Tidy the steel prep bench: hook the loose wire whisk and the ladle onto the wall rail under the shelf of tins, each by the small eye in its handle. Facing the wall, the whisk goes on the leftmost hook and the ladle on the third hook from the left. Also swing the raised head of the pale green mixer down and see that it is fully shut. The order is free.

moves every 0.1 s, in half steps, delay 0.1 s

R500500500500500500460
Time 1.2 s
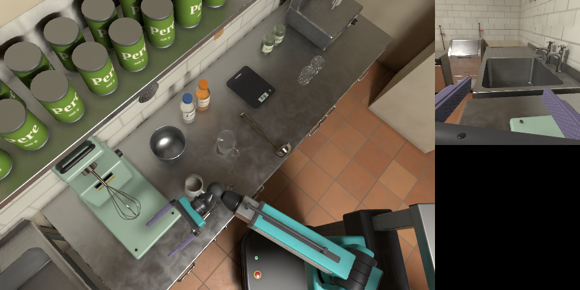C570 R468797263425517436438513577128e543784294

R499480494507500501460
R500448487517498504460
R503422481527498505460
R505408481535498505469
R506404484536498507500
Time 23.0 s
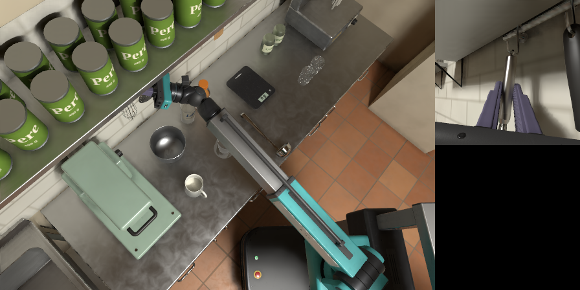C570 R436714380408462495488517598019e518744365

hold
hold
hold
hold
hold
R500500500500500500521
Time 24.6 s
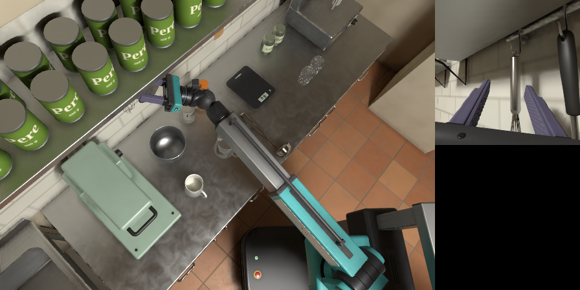C570 R446717377408461495488517598061e527747362

R584540458500500487500
R570566485502500476500
R554592514504500467500
R548606532502502463500
R552606538498504462500
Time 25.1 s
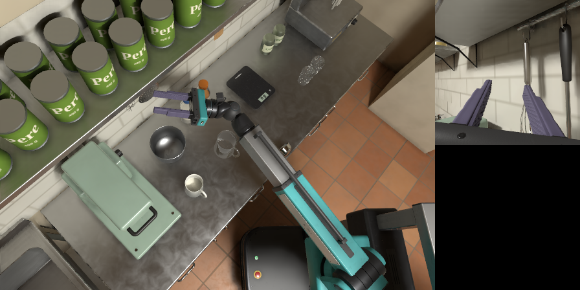C570 R466731371403476496491517598056e549751354

R556602536498506462500
R557600537498508462500
R562598538497510463500
R566594539494510464500
R572590539493512465500
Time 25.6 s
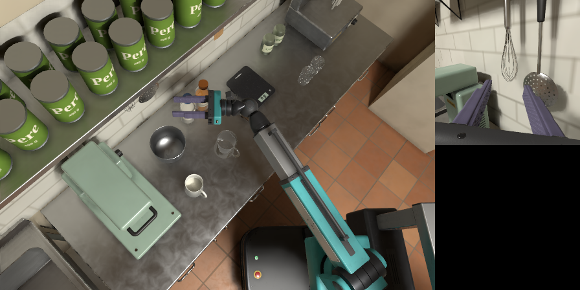C570 R481758381400509502504520598056e564754358

R575588539494512466500
R577586536494514466500
R581584537494514466500
R586580535493516468500
R588576534493516468500
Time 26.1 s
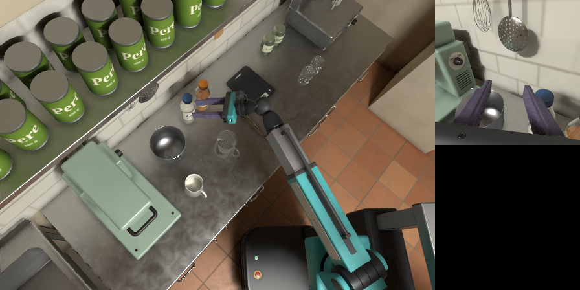C570 R501782391408538512521522595056e577757361

R592572533494518469500
R595570532494518469500
R598566529493518471500
R601562529493520471500
R603558526493522471500
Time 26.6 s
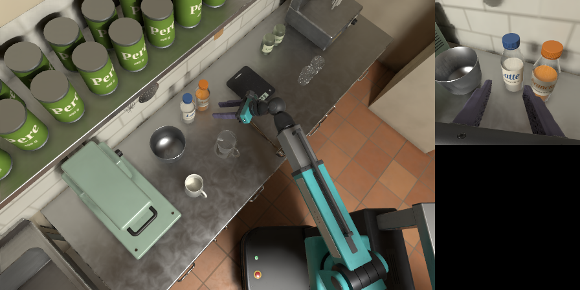C570 R526801400425562522542519589056e589759361

R605554524493522471500
R609552523495522472500
R610550521495522472500
R607554516495522475500
R596560512495520478500
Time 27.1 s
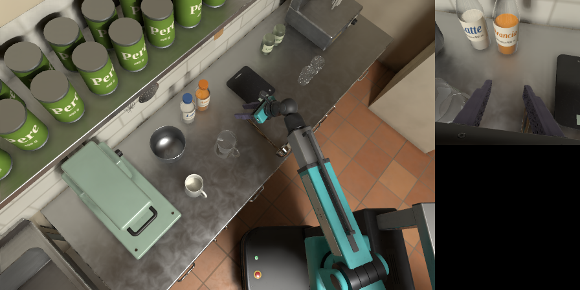C570 R555815406448579531562511578056e599761361

R562570507497514485500
R526570503499506492500
R504548501
hold
hold
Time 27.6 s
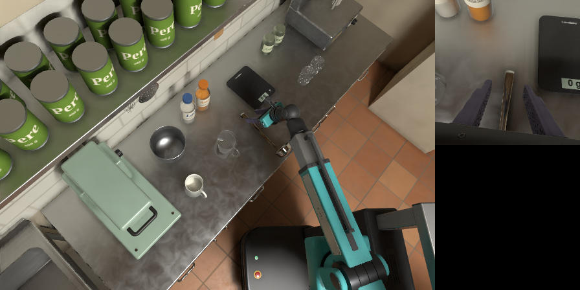C570 R569831408460585533571505571056e604771361

hold
hold
R504526495500500500492
R508550491500502500482
R508556491
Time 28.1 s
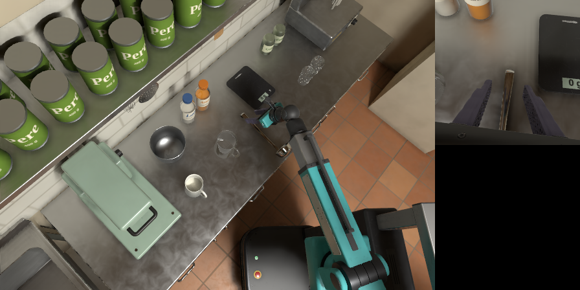C570 R569835407460585534571505570056e604775360

R506548492
R504542495
R501536498
R500522500
hold
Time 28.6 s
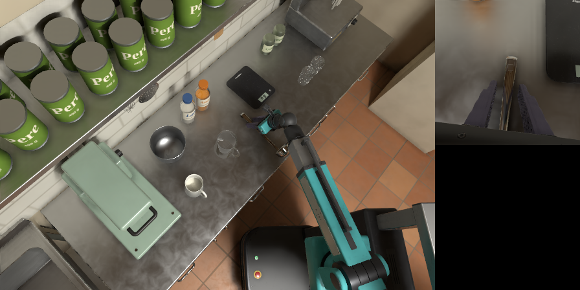C570 R570846406461585534571505570038e605784359

R500500500
R500500500500500500462
hold
hold
hold
hold
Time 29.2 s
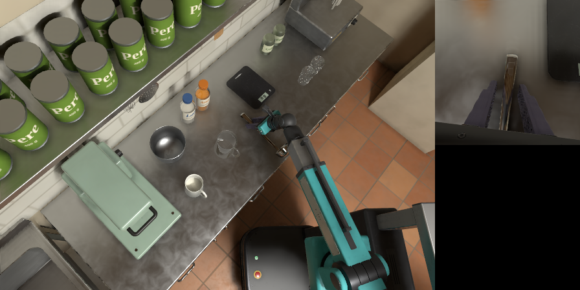C570 R570847406461585534571505570018e605784359

hold
hold
hold
R487480484506488508500
R476462467514476514500
R475454455517472520500
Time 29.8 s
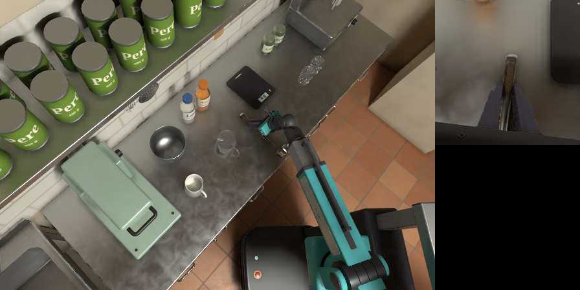C570 R568843403453582534565505576017e607783355

R474454453516470521500
R479452454515472523500
R486450454514472524500
R494448454512474526500
R499448455513476529500
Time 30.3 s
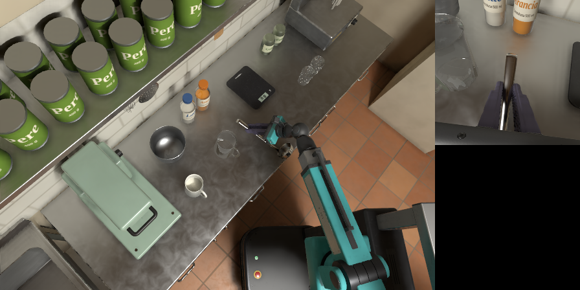C570 R563831392432567531545504589017e615782347

R503446459511478530500
R506446461510478532500
R511446465510478532500
R517448467510478532500
R523448470509480533500
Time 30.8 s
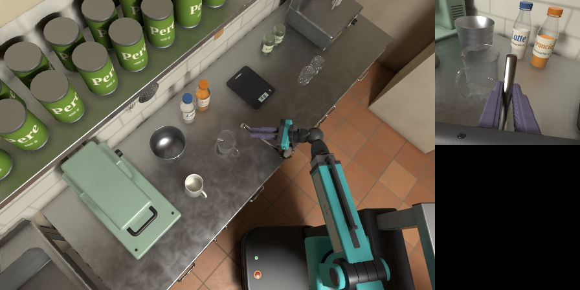C570 R565817381412542521525504597017e629784342

R527450471507480535500
R531450472506480534500
R536452475505480535500
R542454478505482535500
R547458482503482534500
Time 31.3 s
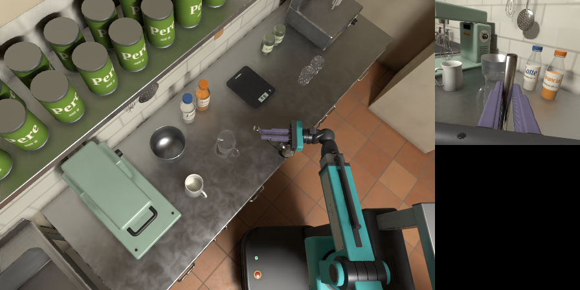C570 R575803373400508505505503600017e644792346

R550462484502482535500
R553462489501482537500
R556466492499484536500
R556462495500484534500
R543436502499488533500
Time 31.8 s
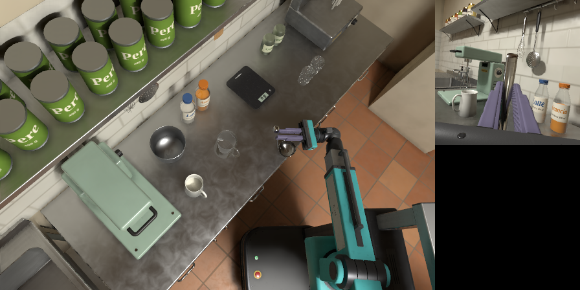C570 R590793371403476490489502599017e655803354

R522406508499492533500
R500390516496496530500
R484392526492496525500
R458412541488494514500
R432434553485492503500
